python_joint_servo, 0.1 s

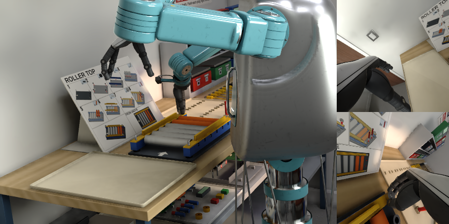R joints 50 78 -75 109 39 -86 126, 373 -512 66, 0 0 -100, 12 -99 0, 15, tips 8 31 124, 22 59 125, 4 63 125. L joints 110 33 -85 129 71 -95 93, 413 89 336, 0 0 -100, -100 0 0, 96, tips 15 12 123, 21 -106 124, 4 -106 125. Torso joints 363. Base. Camera 53 1547 623, 17 -95 -26, -98 -16 -8
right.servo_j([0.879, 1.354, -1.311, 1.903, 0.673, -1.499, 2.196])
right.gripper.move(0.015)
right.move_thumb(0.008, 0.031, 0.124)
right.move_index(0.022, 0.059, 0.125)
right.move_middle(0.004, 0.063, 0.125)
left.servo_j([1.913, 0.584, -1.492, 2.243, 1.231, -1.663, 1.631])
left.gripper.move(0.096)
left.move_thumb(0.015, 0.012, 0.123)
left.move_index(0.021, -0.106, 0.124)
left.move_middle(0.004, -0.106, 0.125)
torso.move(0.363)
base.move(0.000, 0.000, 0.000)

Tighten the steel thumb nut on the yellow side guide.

right.servo_j([0.897, 1.272, -1.271, 1.808, 0.781, -1.662, 2.368])
right.gripper.move(0.000)
right.move_thumb(0.021, 0.054, 0.116)
right.move_index(0.020, 0.048, 0.120)
right.move_middle(0.004, 0.055, 0.122)
left.servo_j([1.914, 0.584, -1.491, 2.246, 1.232, -1.664, 1.633])
